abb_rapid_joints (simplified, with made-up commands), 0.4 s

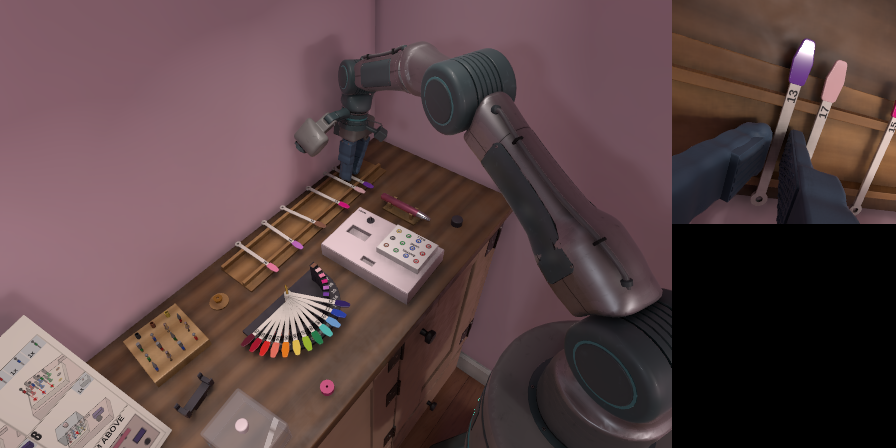R joints 22 62 56 13 68 -30, 706 -224 28, 0 22 -97, -4 97 22, 12. Torso joints 217. Camera 112 413 768, 49 -48 -73, -74 -67 -6
MoveAbsJ [22.5,61.7,55.7,12.8,67.9,-30.4], v10, fine, tool0;
g_MoveTo 11.7;
Set_torso [216.8];

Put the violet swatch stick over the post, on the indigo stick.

MoveAbsJ [22.5,62.7,55.8,13.0,66.8,-30.7], v30, fine, tool0;
